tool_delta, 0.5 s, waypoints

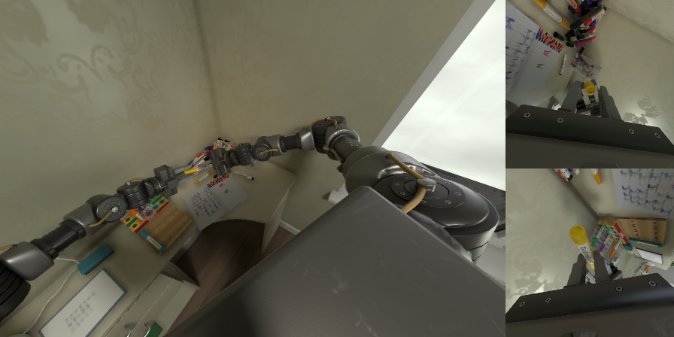R -221 560 477, -91 41 0, 28 63 -72, 15. L -271 548 445, 57 34 74, -1 -90 43, 34. Base. Camera 757, 0 76 65, 100 0 0

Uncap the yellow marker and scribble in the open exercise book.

R499500500500500500485 L499500501500502500466 B500500500
